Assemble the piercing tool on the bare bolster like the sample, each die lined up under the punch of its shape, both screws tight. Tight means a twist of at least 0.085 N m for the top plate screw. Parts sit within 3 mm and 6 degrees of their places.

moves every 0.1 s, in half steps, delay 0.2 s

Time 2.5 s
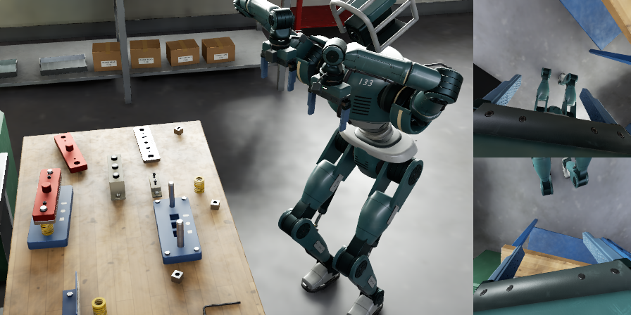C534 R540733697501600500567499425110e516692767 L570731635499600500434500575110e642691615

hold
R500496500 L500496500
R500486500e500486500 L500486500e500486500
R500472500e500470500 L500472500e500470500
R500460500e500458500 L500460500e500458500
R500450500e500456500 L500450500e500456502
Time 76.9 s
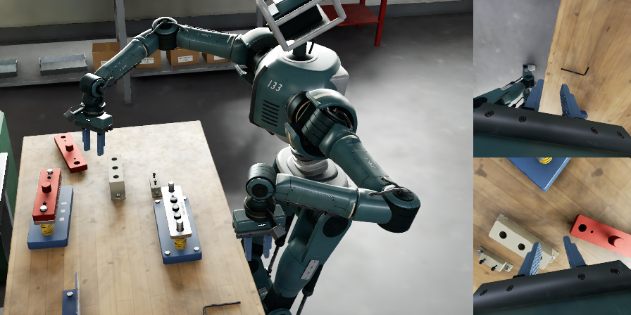C534 R392771652492599485413501549042e450699710 L517753515500600500402500478032e592712511

R428512579496506504500
R432510573
R448508554498504502500
R465506536
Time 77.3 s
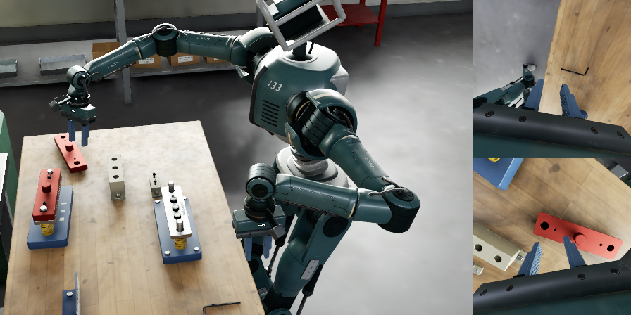C534 R377773668490598483415501553042e449706708 L517753515500600500402500478032e592712511

R485502519
hold
hold
R496508500
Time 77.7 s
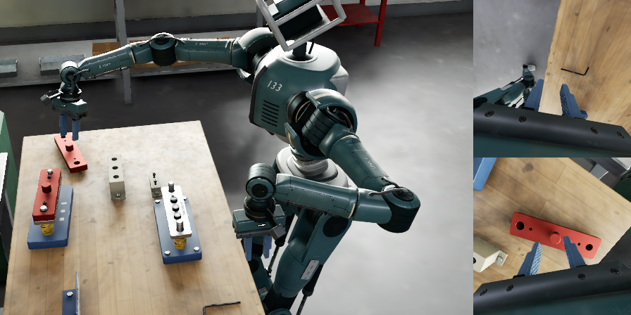C534 R371774675490598482416501554042e448708704 L517753515500600500402500478032e592712511

R494516500
R494528498
R494532498
R496536500
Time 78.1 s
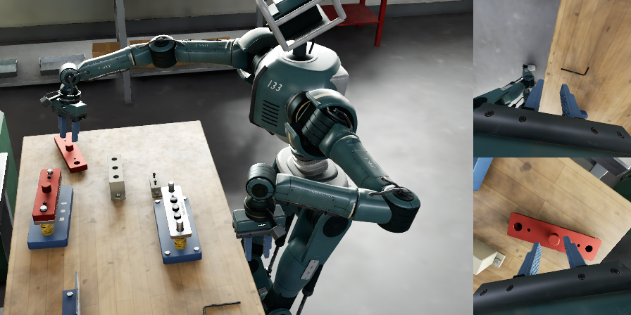C534 R370777675489598482416500554042e448711701 L517753515500600500402500478032e592712511

R498532500
R500524500
R500514500
R500508500
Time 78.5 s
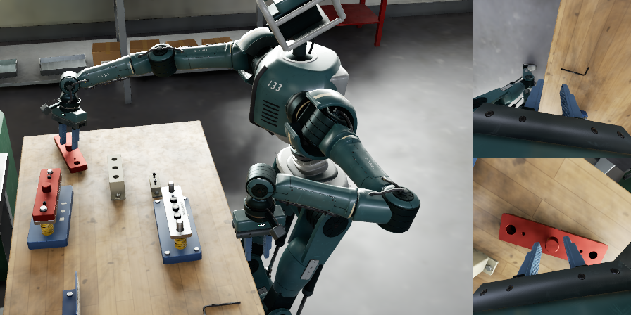C534 R369784675489598482416500554042e448715697 L517753515500600500402500478032e592712511

hold
hold
R500500500500500500460
R500500502500500500460
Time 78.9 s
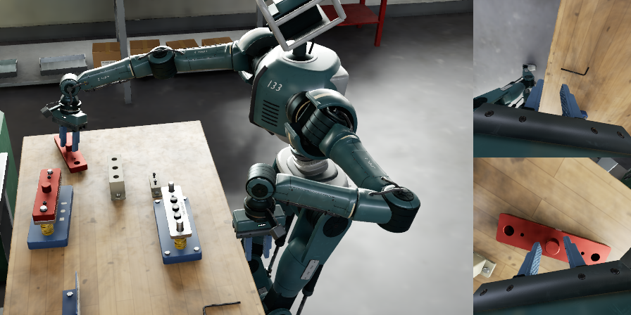C534 R369785675489598482416500554042e448716696 L517753515500600500402500478032e592712511

R500500500500500500463
hold
hold
hold
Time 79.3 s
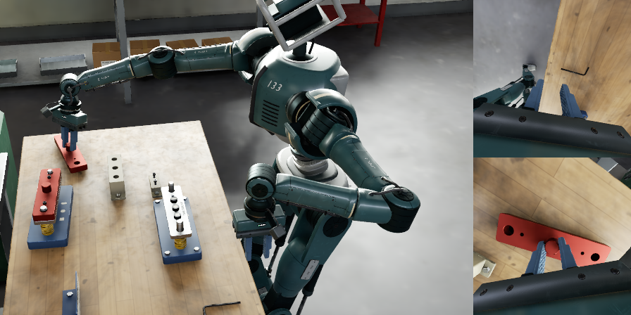C534 R369785675489598482416500554024e448716696 L517753515500600500402500478032e592712511

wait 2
R500490500
R502478496
R509452489500502502500
R520432479
R537424465500502502500e508432557 Le500498500
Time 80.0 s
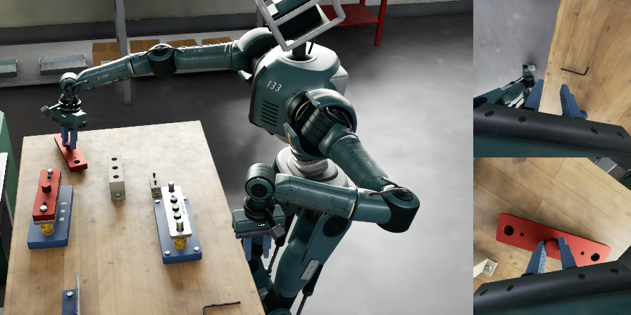C534 R370781674489598483416500554024e448713701 L517753515500600500402500478032e592712511

R552434450498504500500e510434549
R565452435498506500500
R572468427
R576476423500504500500
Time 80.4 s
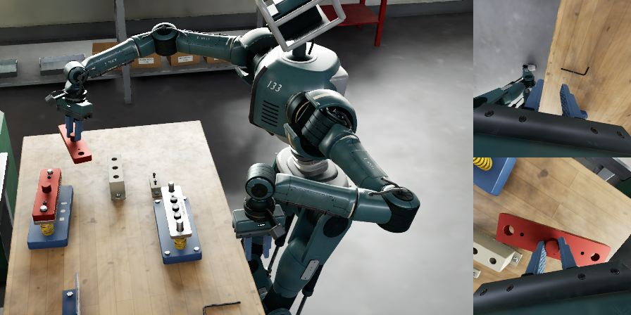C534 R380769664488598483418500557024e450700711 L517753515500600500402500478032e592713511

R576478423500506500500
R576478421498506500500
R576476421498506500500
R576478423
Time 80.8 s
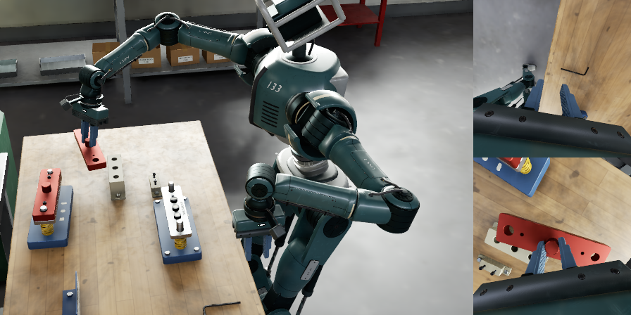C534 R396765649487598484420499560024e451694713 L517753515500600500402500478032e592713511

R576476423500504500500
R576476423500506500500
R576476423498506500500e495470456
R576478423498506500500e498468452
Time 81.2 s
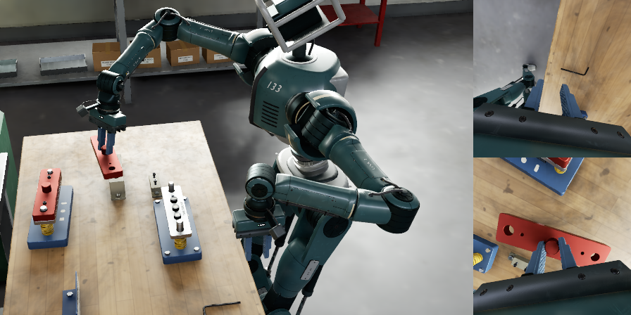C534 R412761633486598485423499563024e451688707 L517753515500600500402500478032e592713511

R574478425500506500500e498472446
R574480425500506500500e500476442
R574476423498506500500e503476438
R576478423498506500500e505480434
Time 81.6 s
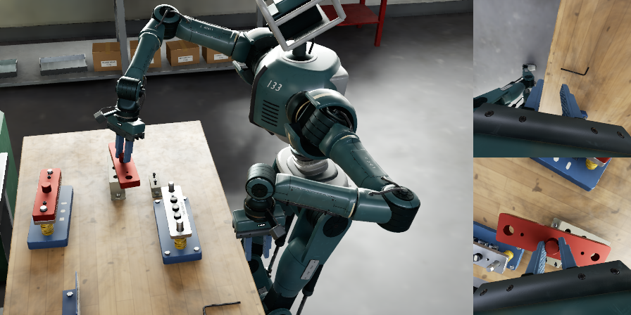C534 R428757617486598485426499567024e451682696 L517753515500600500402500478032e592712511

R576476425500504500500e509478430
R576478425500504500500e513478427
R574476425500506500500e518480425
R574478425498506500500e522482423
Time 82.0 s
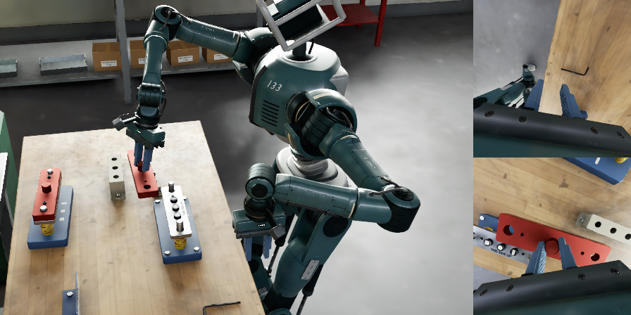C534 R444753601485598486428500570024e453678681 L517753515500600500402500478032e592712511

R574478425498506500500
R569490431
R559502440500504500500
R539512459
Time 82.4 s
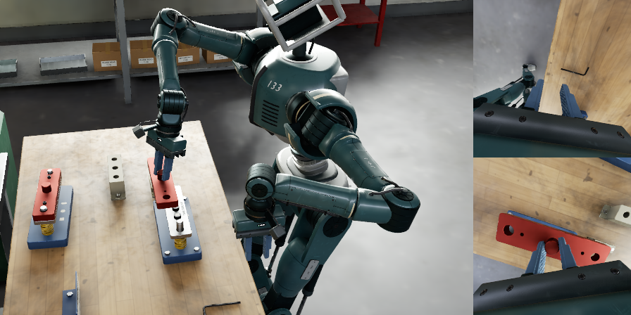C534 R459750586485598486431500573024e458675665 L517753515500600500402500478032e592712511

R524514478
R511508493
R504502498
hold
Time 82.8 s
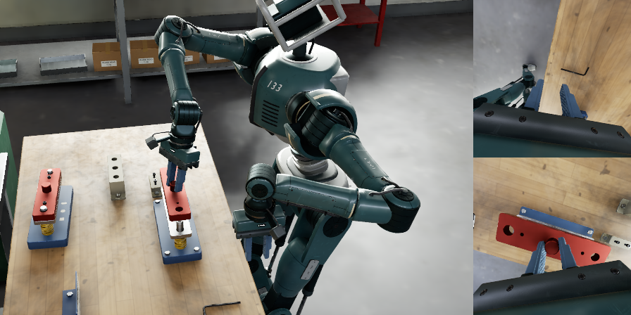C534 R465753580485598486432500573024e460677658 L517753515500600500402500478032e592712511

hold
R500500502
R500504502
R500510502500502498500
R500514502
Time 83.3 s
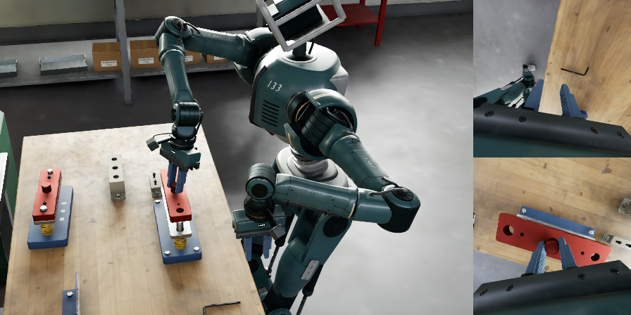C534 R465754580485598486432500573024e460677658 L517753515500600500402500478032e592712511

R500518502
R502520500
R502522500
R502522500
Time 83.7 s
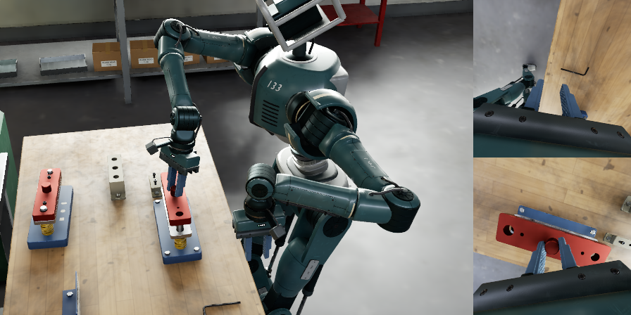C534 R465758580486598486433501574024e459680657 L517753515500600500402500478032e592712511

R502522500
R502520500
R502514500
R502506500
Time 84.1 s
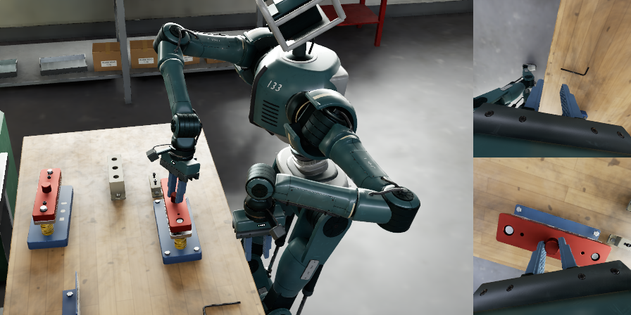C534 R465763580486598486433500574024e459682656 L517753515500600500402500478032e592712511

hold
hold
R502504500500500500510
R502504500500500500509
hold
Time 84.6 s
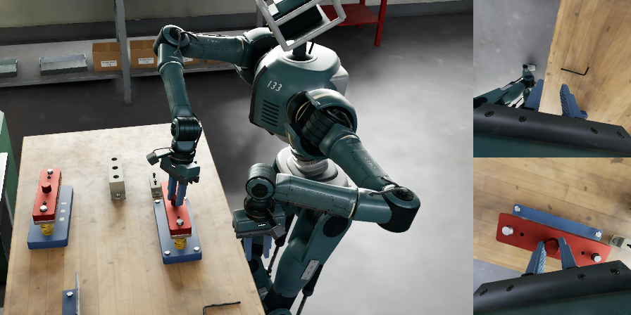C534 R465765580486598486433501574024e459683656 L517753515500600500402500478032e592712511

hold
hold
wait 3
R500490502
R498478502
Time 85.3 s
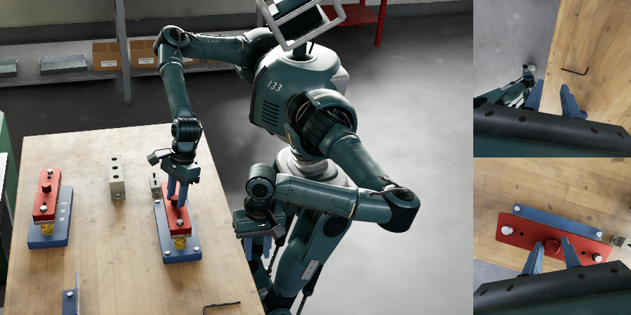C534 R465765580486598486433501574033e459683656 L517753515500600500402500478032e592712511

R498458504500498500500
R497444508500496500491
R490448527502492498500
R482466549504488496500
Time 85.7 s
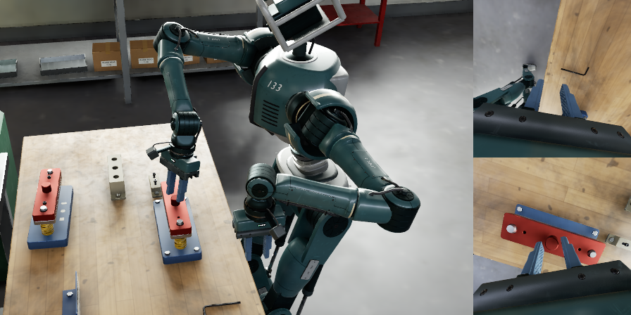C534 R465757581486598486432501573031e459679659 L517753515500600500402500478032e592712511

R475496572506482494500
R470518586507478492500e474504578
R467534596509476493500
R467538598508476495500
